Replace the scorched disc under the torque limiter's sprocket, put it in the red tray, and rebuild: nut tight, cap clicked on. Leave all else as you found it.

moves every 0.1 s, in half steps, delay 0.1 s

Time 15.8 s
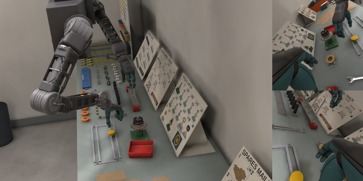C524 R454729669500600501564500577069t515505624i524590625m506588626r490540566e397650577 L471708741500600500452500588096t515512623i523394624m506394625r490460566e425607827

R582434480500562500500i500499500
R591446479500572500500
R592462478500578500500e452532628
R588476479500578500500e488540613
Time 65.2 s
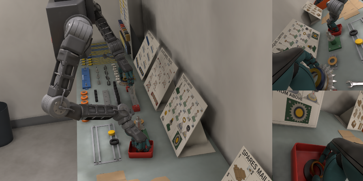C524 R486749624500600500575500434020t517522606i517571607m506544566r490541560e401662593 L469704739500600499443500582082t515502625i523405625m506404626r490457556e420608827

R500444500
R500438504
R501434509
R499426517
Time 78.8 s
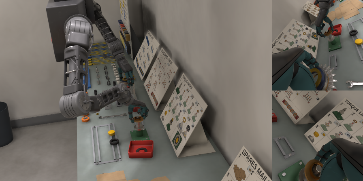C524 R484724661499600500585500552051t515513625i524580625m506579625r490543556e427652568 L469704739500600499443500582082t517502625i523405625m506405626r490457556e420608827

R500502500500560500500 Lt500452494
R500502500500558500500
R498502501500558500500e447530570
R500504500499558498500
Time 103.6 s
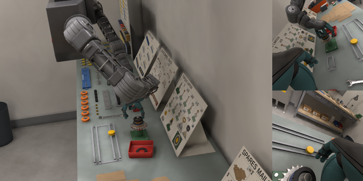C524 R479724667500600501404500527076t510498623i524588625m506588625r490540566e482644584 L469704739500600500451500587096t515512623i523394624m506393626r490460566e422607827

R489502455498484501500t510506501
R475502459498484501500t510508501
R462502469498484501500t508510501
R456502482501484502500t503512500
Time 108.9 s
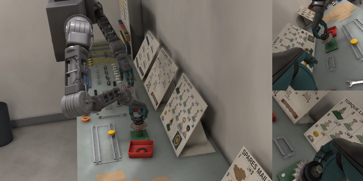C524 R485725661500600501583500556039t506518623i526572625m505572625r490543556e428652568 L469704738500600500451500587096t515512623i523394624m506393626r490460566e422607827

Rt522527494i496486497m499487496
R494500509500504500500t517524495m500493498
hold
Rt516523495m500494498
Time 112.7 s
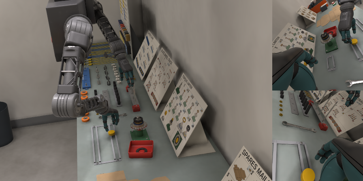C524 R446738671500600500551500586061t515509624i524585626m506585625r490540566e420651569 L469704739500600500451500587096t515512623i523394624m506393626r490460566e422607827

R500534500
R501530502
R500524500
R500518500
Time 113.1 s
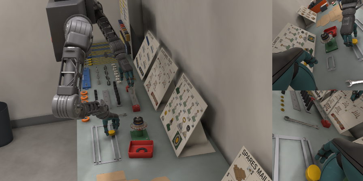C524 R446745671500600500551500586061t515509624i524585626m506585625r490540566e419654571 L469704739500600500451500587096t515512623i523394624m506393626r490460566e422607827

hold
hold
hold
Rt500512500i500489499m500488500
Ri500489500
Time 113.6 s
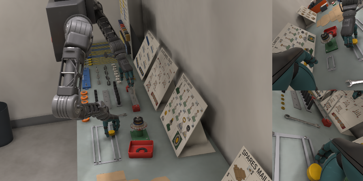C524 R446747671500600500551500586060t515509624i524585626m506585625r490540566e418654572 L469704739500600500451500587096t515512623i523394624m506393626r490460566e422607827

Rt500512500i500488500m500488500
Rt500510500i500488500m500489500
Rt500508500i500494500m500495500
Rt500498500i500499500m500499500
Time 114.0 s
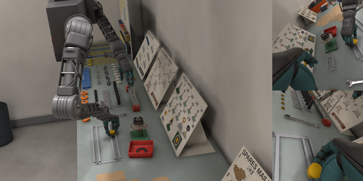C524 R446747671500600500552500586033t515522624i524571626m506570626r490540566e418654572 L469704739500600500451500587096t515512623i523394624m506393626r490460566e422607827

Rt502518495i498492497m500492496r500500499
R500502500t504536486i497482494m499483492r500500497
Rt506548476i497476491m499477489
Rt506546477r500500497
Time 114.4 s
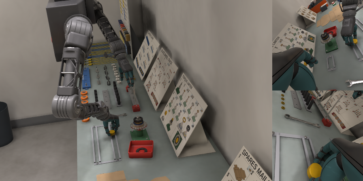C524 R446747671500600500552500586030t515524624i524569625m506569625r490541564e418654572 L469704739500600500451500587096t515512623i523394624m506393626r490460566e422607827

R500494500t505546477i497474491m500475489r500500497
R500484500
R500470500t505544478i496476491m498476489r500500497
R500458500t506539483i496481494m495479492e512486481
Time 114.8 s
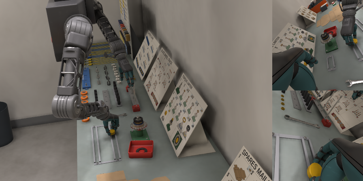C524 R446746671500600500552500586029t514525624i526567625m511569625r490541561e418654572 L469704739500600500451500587096t515512623i523394624m506393626r490460566e422607827

R502444499t507532488i496485495m495482493r500501497
R506432499t507524492i497489497m498486495r500501497
R514426496500498500500t506519495i498491498m499489496
R528430492500496500500t504518496i498491498m499490497r500501498
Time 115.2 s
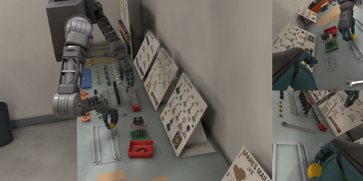C524 R446735671500600500552500586030t515524624i524568625m506569625r490541557e421650567 L469704739500600500451500587096t515512623i523394624m506393626r490460566e422607827

R545438489500494500500t501520495m499489497
R555444487500492500500t501527491i498487496m500487495r500502500
R562452485500492500500t501530489i498485495m500486494
R565458483500492500500t502532488i498483495m500484494
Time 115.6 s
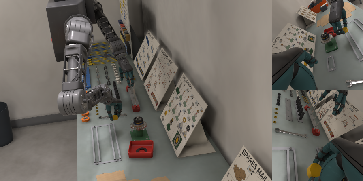C524 R453723669500600500549500587030t517523624i524569626m506568625r490542555e429645562 L469704739500600500451500587096t515512623i523394624m506393626r490460566e422607827

R563468484500492500500t502535487i498483495m499483493
R559478485500492500500i498482495
R555488487500494500500i498483495
R555496487500494500500t502533488m500484494
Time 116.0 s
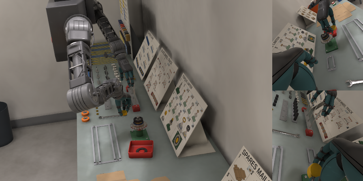C524 R467714666500600500543500590029t516524624i524568625m505568625r490544556e440640558 L469704739500600500451500587096t515512623i523394624m506393626r490460566e422607827

R555502487500492500500t502532489i497485495m500485494
R554504485500492500500t503530489
R551504487500494500500t503530490i497486496
R540504489500496500500i498486496m500486494
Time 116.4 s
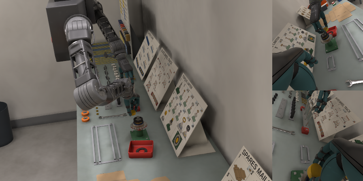C524 R479714663500600500538500592029t515524624i524568625m505568625r490544556e447637558 L469704739500600500451500587096t515512623i523394624m506393626r490460566e422607827

R526504493
R512502497500498500500t502529491m500486495
hold
hold
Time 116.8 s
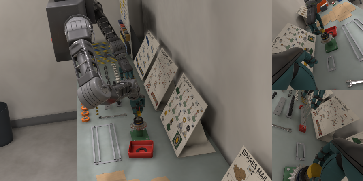C524 R485715661500600500536500593030t515524624i524568625m505568625r490544556e451636558 L469704739500600500451500587096t515512623i523394624m506393626r490460566e422607827

hold
R497510502
R496518500500498500500
R496518500500484500500
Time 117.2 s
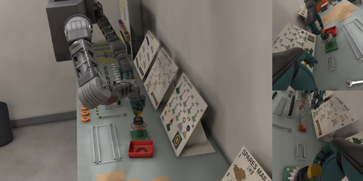C524 R485716661500600500536500593030t515524624i524568625m505568625r490544556e451636558 L469704739500600500451500587096t515512623i523394624m506393626r490460566e422607827

R500510500500470500500t503528491i498487497
R503504501500462500500
R500502500500466500500
R500504500500492500500t503531489i498485495m500485494
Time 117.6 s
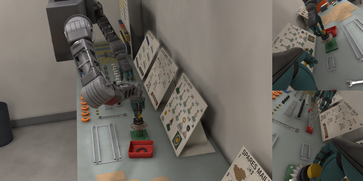C524 R484718661500600500519500598030t515524624i524568626m505568625r490544556e455635559 L469704739500600500451500587096t515512623i523394624m506393626r490460566e422607827

R500504500501522502500t503533488i498484495m500484494
R498506501501536502500
R501506502500538500500t502529490i498486496m500485495
R501504502500540500500t502527491i498487496m501486495
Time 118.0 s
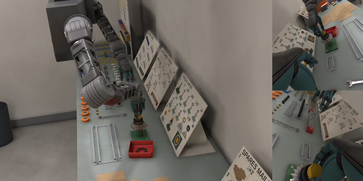C524 R484719661499600500526500597029t515524624i524568626m505568625r490544556e453636559 L469704739500600500451500587096t515512623i523394624m506393626r490460566e422607827

R500504500500536500500t502529490i498486496
R500506500499508498500t503531489m500485493
R500504500499482498500t502527491i498488496m499487494
R502502499500480500500t504529491i498487496m499486495
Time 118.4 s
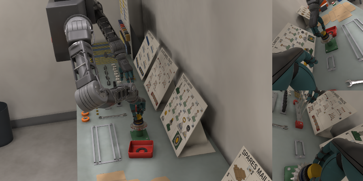C524 R484720661500600500544500590029t514524624i524568625m507569625r490544556e447640559 L469704739500600500451500587096t515512623i523394624m506393626r490460566e422607827

R500504500500490500500t504533488i498484495m499484494
Rt505540483i498481494m499480492
R500502500t505542481i497479493m500479491
Rt503533488i498485495m500484494
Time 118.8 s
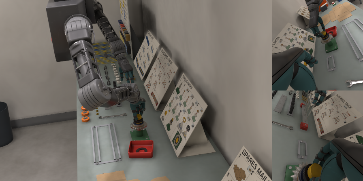C524 R484720661500600500536500593029t515524624i524568625m505568625r490544556e450638559 L469704739500600500451500587096t515512623i523394624m506393626r490460566e422607827

Rt501511498i499495499m500495499
Rt500499500i500501500m499501500
Rt500497500i500503500m500503500
Rt500496500i500505500m500505500
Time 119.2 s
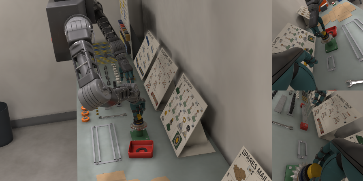C524 R484720661500600500536500593031t514523624i524568625m505569625r490544556e450638559 L469704739500600500451500587096t515512623i523394624m506393626r490460566e422607827

Rt501494500i499508500m501508500r500498504
Rt501496500i499506500m501505500r500497506
Ri500503500r500497507
R500498500r500499505
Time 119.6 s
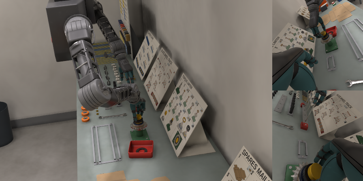C524 R484721661500600500536500593045t515517624i524576625m506577625r490542559e450638559 L469704739500600500451500587096t515512623i523394624m506393626r490460566e422607827

R500488500t500501500r500500504
R500476500
R502470503
R504472510
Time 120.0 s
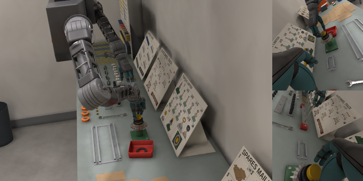C524 R484718661500600500536500593045t515517624i524577625m506577625r490541565e450637559 L469704739500600500451500587096t515512623i523394624m506393626r490460566e422607827

R508482521
R513492532
R514502534
R511506529
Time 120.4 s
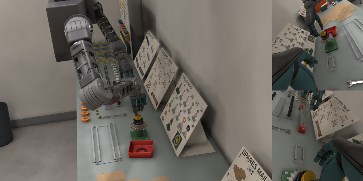C524 R486714665500600500536500593044t515517624i524577625m506577625r490541566e452639560 L469704739500600500451500587096t515512623i523394624m506393626r490460566e422607827

R505512516e510514513
R503516505
R502516499
R497516499
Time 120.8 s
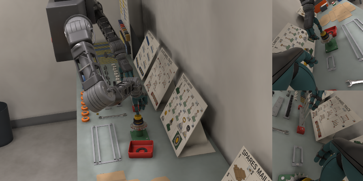C524 R488716669500600500536500593044t515517624i524577625m506577625r490541566e454643564 L469704739500600500451500587096t515512623i523394624m506393626r490460566e422607827

R497518499
R498524497
R498528497
R497532495
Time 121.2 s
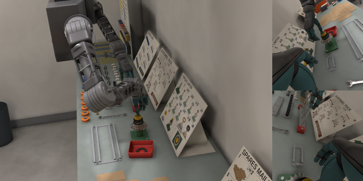C524 R488717669500600500536500593046t515515624i524577625m506577625r490541566e454643564 L469704739500600500451500587096t515512623i523394624m506393626r490460566e422607827

R495532496t499503501
R494534494t499504501
Rt499505501
R494532494t499506501
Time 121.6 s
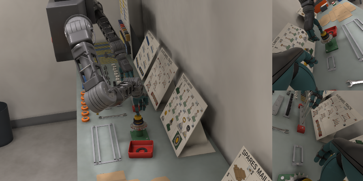C524 R488717670499600498536502593048t516514624i524577625m506577625r490541566e454644565 L469704739500600500451500587096t515512623i523394624m506393626r490460566e422607827

R494520494
R494506494t499507501
R496490493t499506501
R496476490
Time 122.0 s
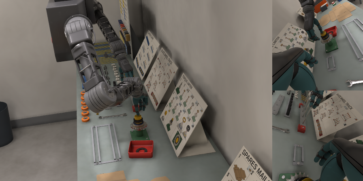C524 R488717669499600498536503593044t515517625i524577625m506577625r490541566e454644565 L469704739500600500451500587096t515512623i523394624m506393626r490460566e422607827

R493468481t500500499
R487470468t501497499
R486476466t501496499
R489482471
